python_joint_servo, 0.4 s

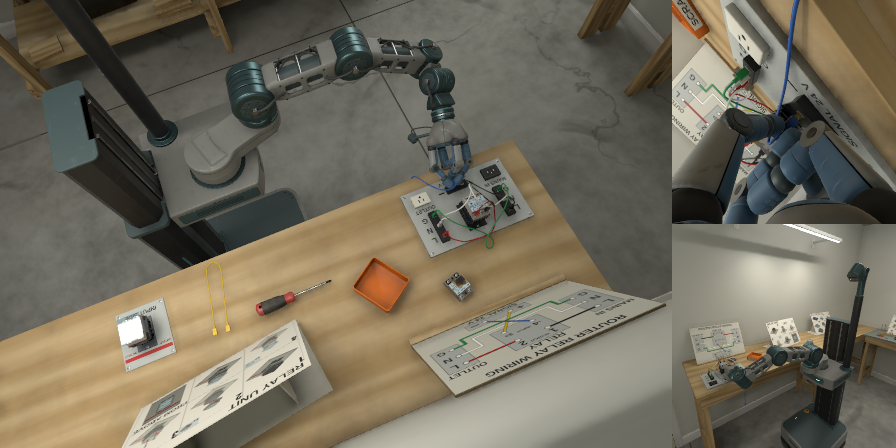R joints -17 25 73 51 77 25 -61, 629 -312 913, -18 -87 -46, 98 -13 -13, 0, tips 0 -13 158, -23 0 98, 0 7 154, 12 0 135. Torso joints 575. Base. Camera 201 -740 1996, 8 38 -92, 92 -38 -7
arm.servo_j([-0.305, 0.437, 1.273, 0.884, 1.349, 0.431, -1.070])
arm.gripper.move(0.000)
arm.move_thumb(0.000, -0.013, 0.158)
arm.move_index(-0.023, 0.000, 0.098)
arm.move_middle(0.000, 0.007, 0.154)
arm.move_ring(0.012, 0.000, 0.135)
torso.move(0.575)
base.move(0.000, 0.000, 0.000)

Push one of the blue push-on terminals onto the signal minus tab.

arm.servo_j([-0.293, 0.423, 1.302, 0.871, 1.345, 0.433, -1.057])
arm.move_thumb(0.000, 0.004, 0.149)
arm.move_index(-0.023, 0.000, 0.099)
arm.move_middle(0.000, -0.002, 0.149)
arm.move_ring(0.014, 0.000, 0.134)
